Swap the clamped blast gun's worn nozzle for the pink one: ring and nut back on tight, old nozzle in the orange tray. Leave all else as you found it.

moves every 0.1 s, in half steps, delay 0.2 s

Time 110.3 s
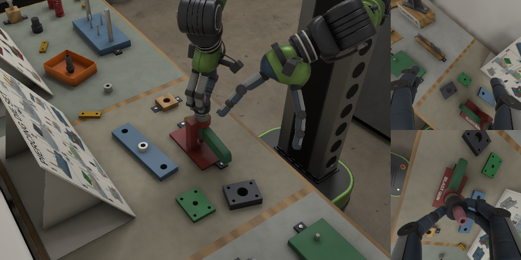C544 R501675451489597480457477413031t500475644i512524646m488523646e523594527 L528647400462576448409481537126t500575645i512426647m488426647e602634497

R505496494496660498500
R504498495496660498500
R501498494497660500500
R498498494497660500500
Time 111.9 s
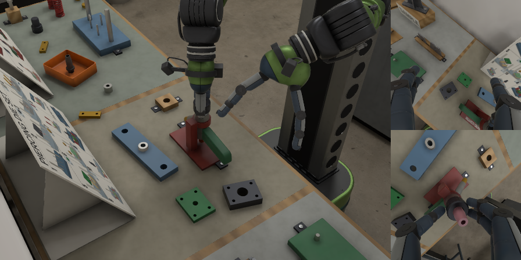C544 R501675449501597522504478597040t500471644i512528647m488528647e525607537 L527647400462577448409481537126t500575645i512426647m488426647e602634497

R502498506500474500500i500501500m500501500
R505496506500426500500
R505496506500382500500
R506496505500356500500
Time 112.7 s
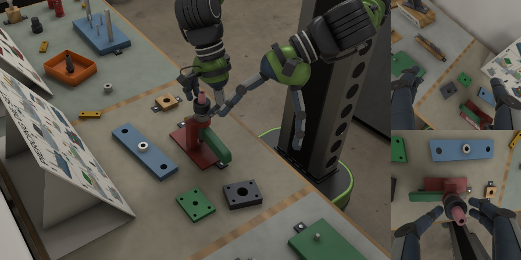C544 R501675450485597518437476574047t500468645i512532647m488532647e524605535 L527647400462577448409481537126t500575645i512426647m488426647e602634497

R502498509500342497500
R502496509500342497500
R502496509500342497500
R502496509502340499500
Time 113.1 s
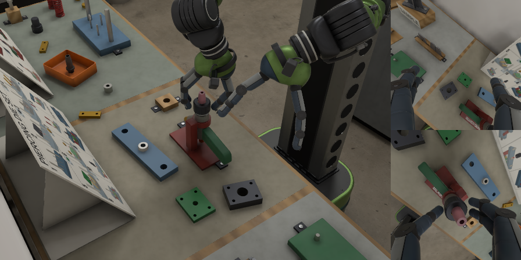C544 R501675450476597497404476486047t500468645i512532647m488532647e523600531 L528647400462577448409481537126t500575645i512426647m488426647e602634497

R500496510502340499500
R500498510502342499500
R499496508503342500500
R498496507503342500500
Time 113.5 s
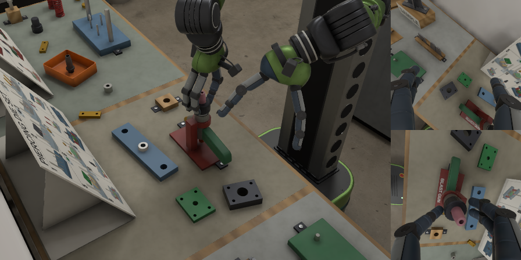C544 R501675450486597481442476422047t500468645i512532647m488532647e523596528 L528647400462577448409481537126t500575645i512426647m488426647e602634497

R496496505503342500500
R496498505503342500500
R496498505501340502500
R497498502501340502500
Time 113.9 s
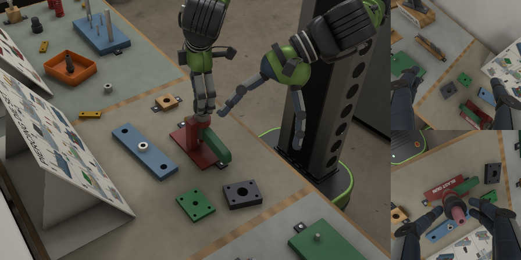C544 R501674450508597478534476409047t500468645i512532647m488532647e524596528 L528647400462577448409481537126t500575645i512426647m488426647e602634497

R497498502500340503500
R498498501500342503500
R500498500500342503500
R500498500500342503500
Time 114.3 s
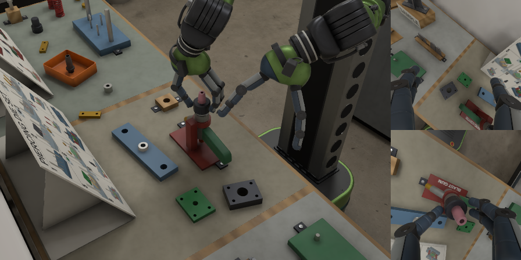C544 R501675450523597493593476471047t500468645i512532647m488532647e526600531 L528647400462577448409481537126t500575645i512426647m488426647e602634497

R500498497498342501500t500505500i500494500m500491500
R502498499498342501500m500490500
R499498498496368501500t500505500i500494500m500495500
R500498500496414501500t500499500i500494500m500496500
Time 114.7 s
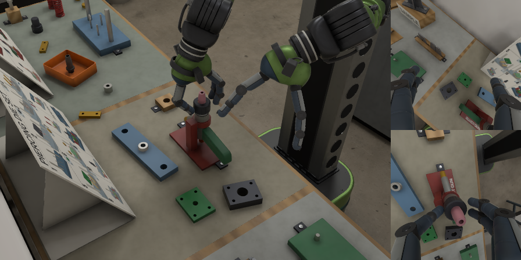C544 R501675450520597514581476554041t500470645i512529647m488528647e527605535 L528647400462577448409481537126t500575645i512426647m488426647e602634497

Rt500505499i500496499m500495499
Rt500517495i500487496m500486496
R498498504500524500500t500527489i500479492m500479492
R495498506500574500500t500525490
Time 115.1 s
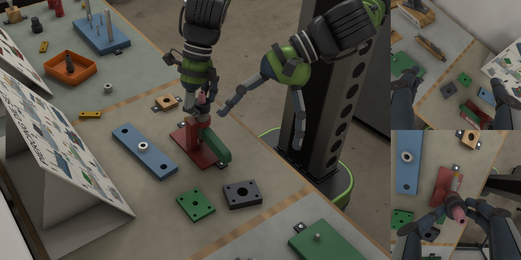C544 R501675449511597520547477585035t500473645i512525647m488523647e526607536 L528647400462576448409481537126t500575645i512426647m488426647e602634497

R494496509500620500500t500517494i500485495m500485495
R494496509500646500500t500517494
R496496511501656502500t500520493i500483494m500483494
R498496511501658502500t500522492i500482494m500482494
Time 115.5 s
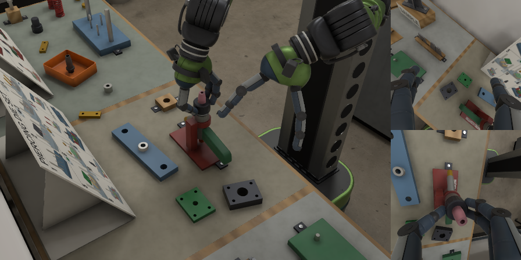C544 R501675449519597514577477559032t500474644i512524646m488522646e527607536 L528647400462577448409481537126t500575645i512426647m488426647e602634497

R500496513501658502500t500523491i500481493m500481493
R501496512501658502500
R504496512503658500500
R506496511503658500500
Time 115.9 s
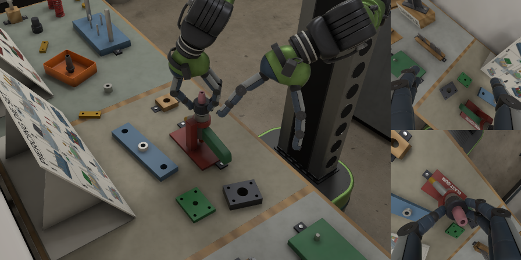C544 R500675450523597496596476488032t500474644i512524646m488522646e527603533 L527647400462577448409481537126t500575645i512426647m488426647e602634497

R507496510503660500500
R509496508502660499500
R509496508502658499500
R509496506502658499500
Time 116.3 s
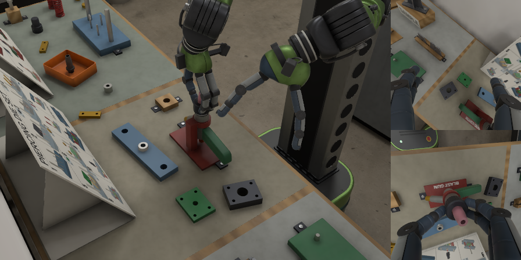C544 R500675450509597479541477412031t500474644i512524646m488522646e525598529 L527647400462577448409481538126t500575645i512426647m488426647e602634497

R510496503500658497500t500524491m500480492
R508496501500658497500
R507496500499660498500
R508496497499660498500
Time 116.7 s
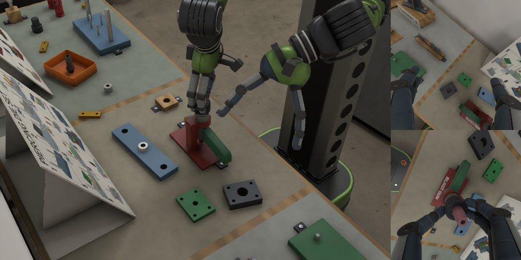C544 R501675451489597480457477413031t500475644i512524646m488522646e523594527 L527647400462577448409481537126t500575645i512426647m488426647e602634497

R506496495499660498500
R504496495497660500500
R504496495497658500500
R501496494496660501500
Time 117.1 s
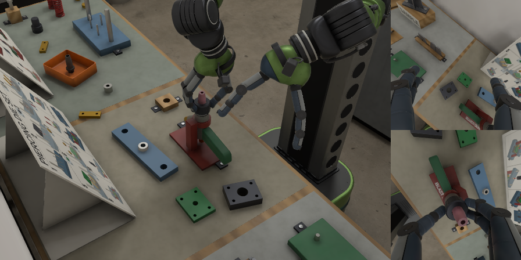C544 R501675450477597497405477479031t500475644i512524646m488522646e522597529 L528647400462577448409481537126t500575645i512426647m488426647e602634497

R499496496496660501500
R496496495496660501500
R495496496497658500500
R494496499498658501500
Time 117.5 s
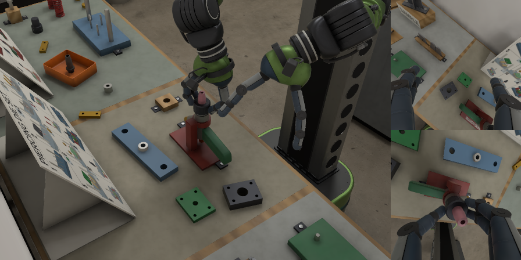C544 R502675450481597514418476553031t500475644i512524646m488522646e523603533 L528647400462577448409481537126t500575645i512426647m488426647e602634497

R494496499497630502500t500512496i500490497m500489497
R497496500497584502500t500501500i500500501m500500501
R498496501t500498500i500501500m500501500
Rt500497500i500502499m500502499
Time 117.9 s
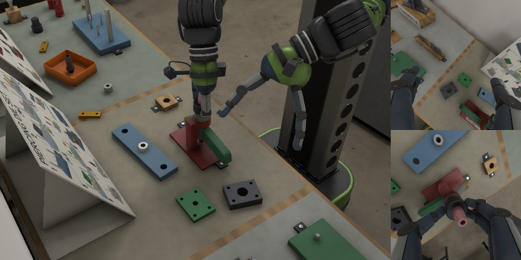C544 R501675449499597523494477597032t500474644i512525646m488523647e525606536 L528647400462577448409481537126t500575645i512426647m488426647e602634497

Rt500496500i500503499m500502499
Rt500495500i500505499m500506499
Rt500497501i500504501m500506500
Rt500498501
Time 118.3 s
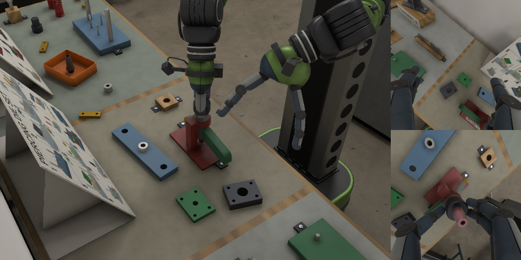C544 R501675449501598522504478597038t500471644i512527646m488526647e525607537 L527647400462577448409481538126t500575645i512426647m488426647e602634497

R501498504500492500500m500502500
R502498506500454500500
R504498505500410500500
R505498506500376500500
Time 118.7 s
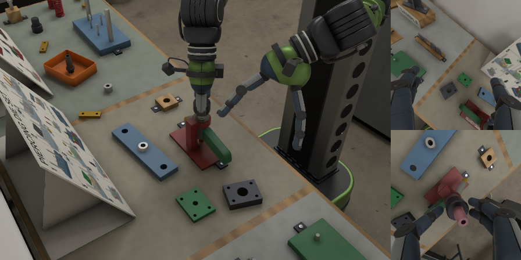C544 R501675449501597522502478597047t500468645i512531647m488532646e525607537 L528647400462577448409481537126t500575645i512426647m488426647e602634497

R506498505500362500500
R506498505499356498500
R506498505499354498500
R504498505499352498500
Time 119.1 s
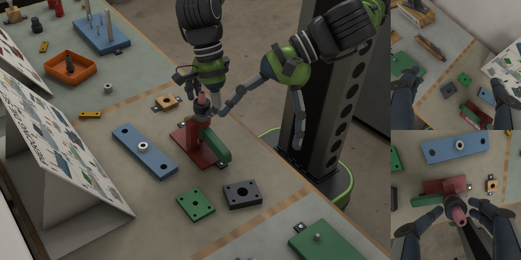C544 R501675450488597520450476583047t500468645i512531647m488532646e524605536 L527647400462577448409481537126t500575645i512426647m488426647e602634497

R503498508500352497500
R502498509500354497500
R502496509500354497500
R502496509500354497500
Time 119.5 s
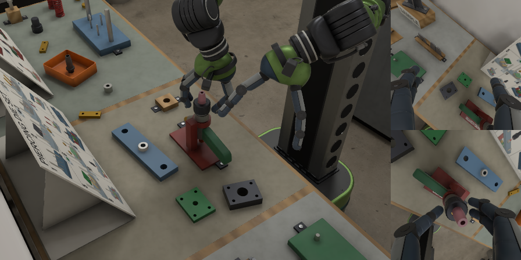C544 R501675450477597505405476519047t500468645i512531647m488532646e523601532 L528647400462577448409481537126t500575645i512426647m488426647e602634497

R502496509502354499500
R500496510502354499500
R500498510502354499500
R499496508503354500500
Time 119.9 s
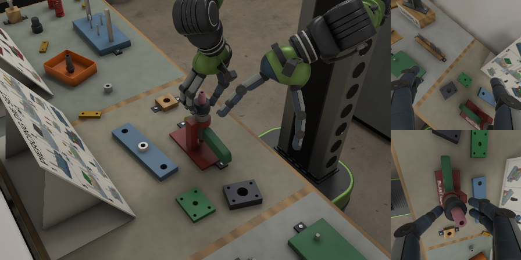C544 R501675450483597484428476435047t500468645i512531647m488532646e522596529 L528647400462577448409481537126t500575645i512426647m488426647e602634497

R498496507503354500500
R498498507503352500500
R498498507503352500500
R496498505501352502500
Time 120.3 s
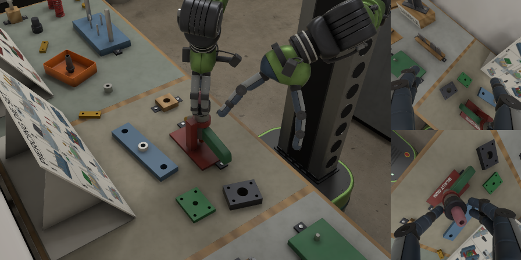C544 R501675450500597477499477403047t500468645i512531647m488532646e523594527 L528647400462577448409481537126t500575645i512426647m488426647e602634497

R495496504501354502500
R497496502501354502500
R498498501501354502500
R498498501498352501500
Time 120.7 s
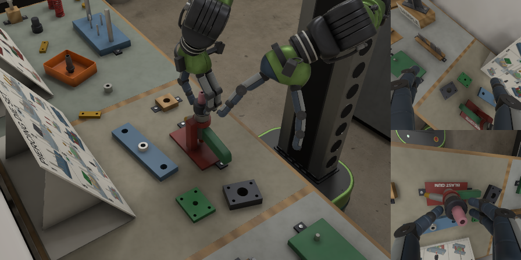C544 R500675450515597483564477427047t500468645i512531647m488532646e525598529 L528647400462577448409481537126t500575645i512426647m488426647e602634497

R498498501498352501500t500504500i500495499m500496500
R500498500498354501500t500510500m500490500
R499498498498362501500t500505500i500494500m500490500
R500498500498400501500t500499500i500495500m500495500
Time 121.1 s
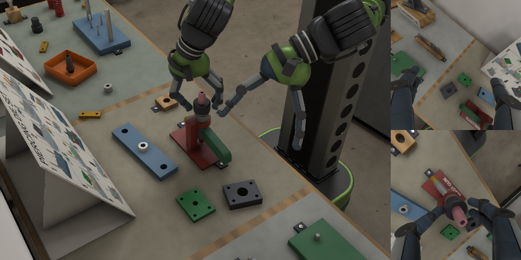C544 R501675450524597502597476509042t500470645i512529647m488530646e526603533 L528647400462577448409481537126t500575645i512426647m488426647e602634497

R500498500498442501500i500496500m500501500
R500498503t500507498i500496499m500496499
R498498504498502501500t500520494i500487496m500486496
R498498507498546501500t500529488i500479492m500478492
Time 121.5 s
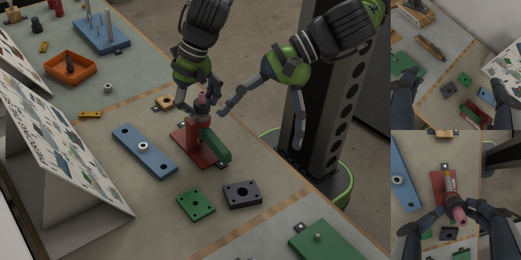C544 R501675449519597513580477555037t500471645i512526647m488525647e527605535 L528647400462577448409481537126t500575645i512426647m488426647e602634497

R497498510500594500500t500525490i500480493m500479493
R498498511500628500500i500479493
R500496513500644500500t500524490m500478492
R501496512501648502500
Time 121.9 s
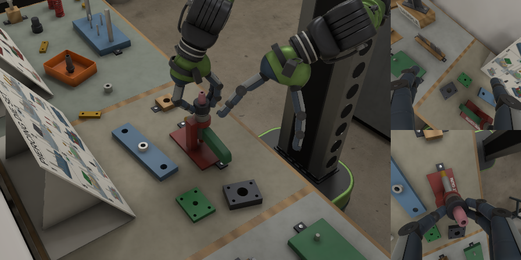C544 R500675449522597507592477532031t500476644i512525646m488524646e527605535 L527647400462577448409481537126t500575645i512426647m488426647e602634497

R504496512501650502500
R506496511503650500500
R506496511502650499500t500524491m500480493
R507496510502650499500
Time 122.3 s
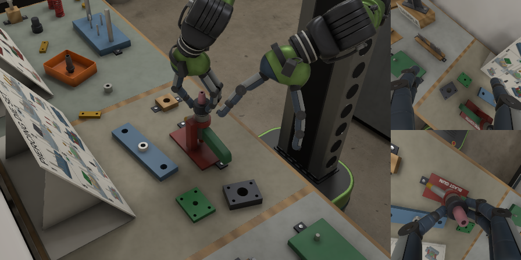C544 R500675450520597488585477453031t500476644i512525646m488523646e526602532 L527647400462577448409481538126t500575645i512426647m488426647e602634497

R508496507502650499500
R509496506502650499500
R508496504502650499500t500523491i500481493
R508496501499650498500
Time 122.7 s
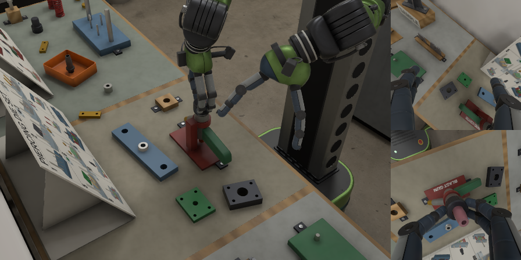C544 R500675451504597477521477405031t500476644i512525646m488523646e525596528 L527647400462577448409481538126t500575645i512426647m488426647e602634497

R508496501499650498500
R507496500499650498500
R506496498499652498500
R505496496498652497500
